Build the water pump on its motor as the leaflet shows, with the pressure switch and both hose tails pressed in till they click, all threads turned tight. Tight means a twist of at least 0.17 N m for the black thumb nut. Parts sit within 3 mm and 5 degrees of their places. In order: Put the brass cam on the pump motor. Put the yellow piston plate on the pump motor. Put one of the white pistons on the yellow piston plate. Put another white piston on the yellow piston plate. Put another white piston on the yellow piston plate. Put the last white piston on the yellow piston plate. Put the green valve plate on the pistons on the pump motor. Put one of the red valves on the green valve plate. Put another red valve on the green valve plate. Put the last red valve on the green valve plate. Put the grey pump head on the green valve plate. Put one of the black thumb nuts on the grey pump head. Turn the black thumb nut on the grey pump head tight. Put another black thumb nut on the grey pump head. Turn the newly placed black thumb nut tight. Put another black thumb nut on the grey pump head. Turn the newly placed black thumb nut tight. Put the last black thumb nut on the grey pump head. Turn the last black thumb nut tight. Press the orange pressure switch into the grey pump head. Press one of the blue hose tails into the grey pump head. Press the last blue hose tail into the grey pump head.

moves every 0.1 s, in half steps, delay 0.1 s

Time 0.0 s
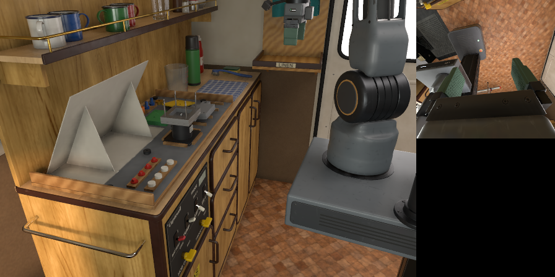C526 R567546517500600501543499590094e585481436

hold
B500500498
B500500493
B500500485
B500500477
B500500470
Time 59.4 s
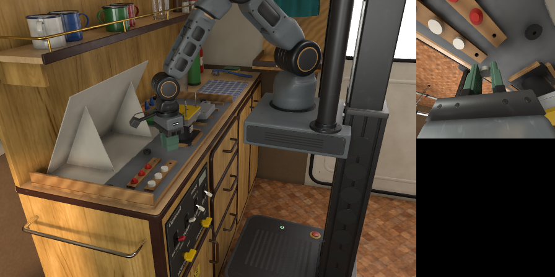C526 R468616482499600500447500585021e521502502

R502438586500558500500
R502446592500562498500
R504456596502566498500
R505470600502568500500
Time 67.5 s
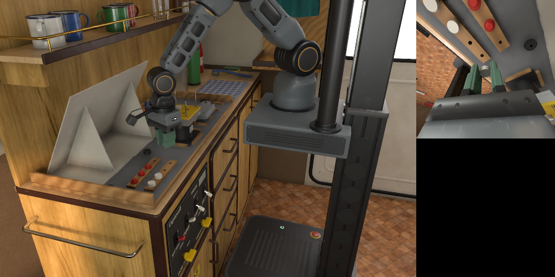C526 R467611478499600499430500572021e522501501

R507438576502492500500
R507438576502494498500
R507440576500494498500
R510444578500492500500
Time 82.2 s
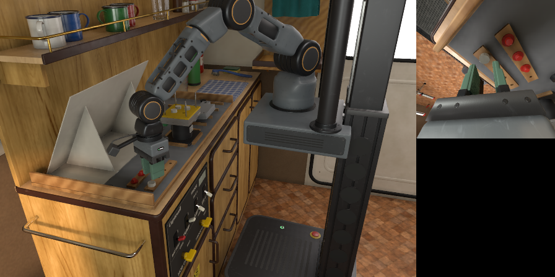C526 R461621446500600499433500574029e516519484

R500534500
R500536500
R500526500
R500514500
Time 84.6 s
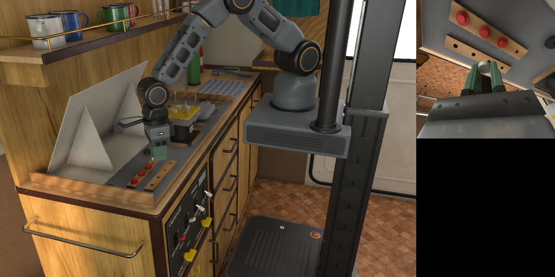C526 R463615464499600500469500595021e518510492

R513462602500566500500
R513462602500566498500
R513462600500566498500
R513462602502566498500
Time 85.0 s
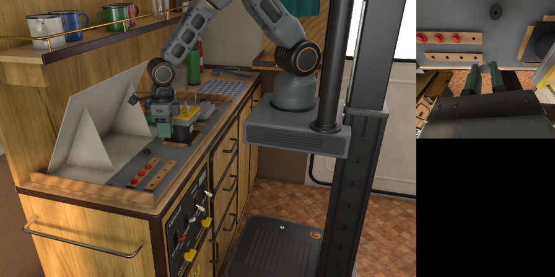C526 R466607486499600499518501598021e523499504

R511462602502564500500
R514464595502564500500
R522468587500566500500
R529478569500562500500
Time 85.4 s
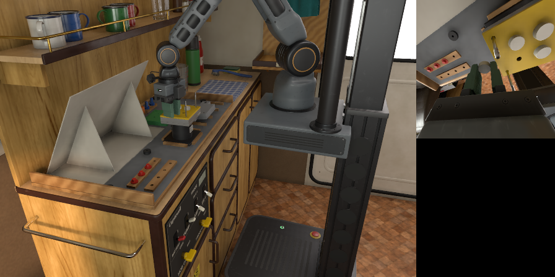C526 R469599507499600500562501579021e530492515

R536490544502556500500
R535496524502544500500
R529498515500530500500
R518500509500518498500
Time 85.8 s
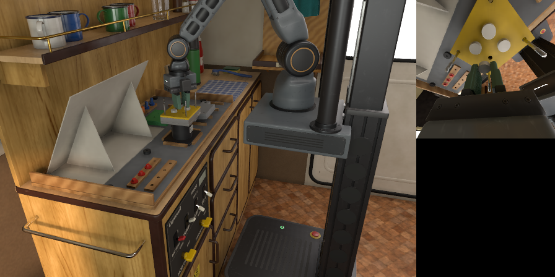C526 R476597516499600500586501550021e537488520

hold
R500500500500502500500
hold
hold
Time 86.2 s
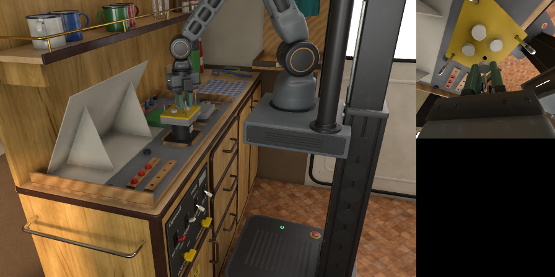C526 R478597516499600500589501545021e538487520

hold
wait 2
R500516500
R500528500
R500528500
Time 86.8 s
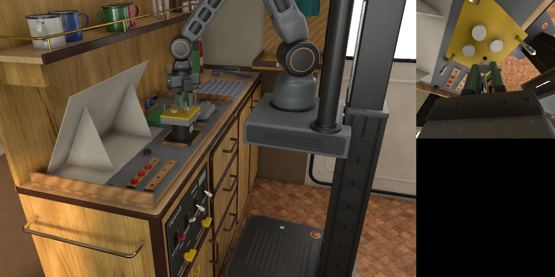C526 R478598516499600500589501545021e537488520

R502518500
R502514500
R500512500
R500508500
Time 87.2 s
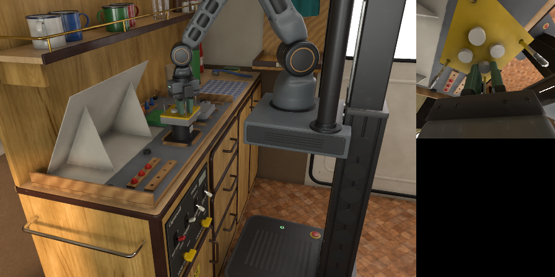C526 R478603516499600500589501545021e534489520

hold
R500502500
hold
R500502500500500500510
R500502500500500500508
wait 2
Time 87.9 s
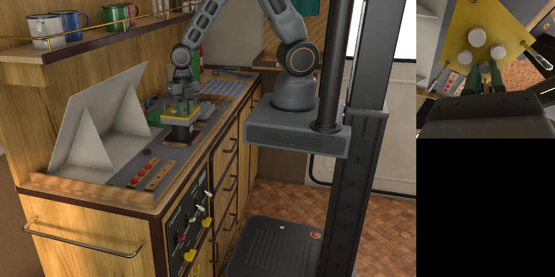C526 R478604516499600500589501545021e534490520

hold
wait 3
R500498500
R500486500
R500474500
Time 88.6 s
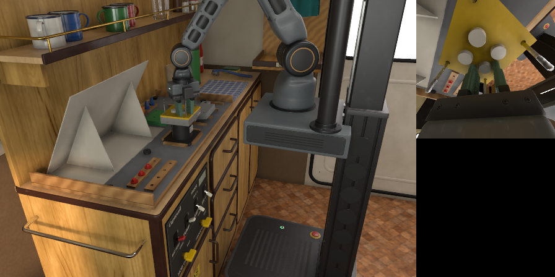C526 R478604516499600500589501545029e533490520

R500478500
hold
hold
hold
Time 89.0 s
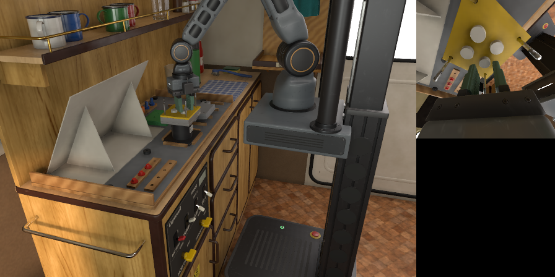C526 R478600516499600500589501545029e536488520

R496494508502490502526
R493484518502476502500
R487474529502462504500
R484466537502450504500
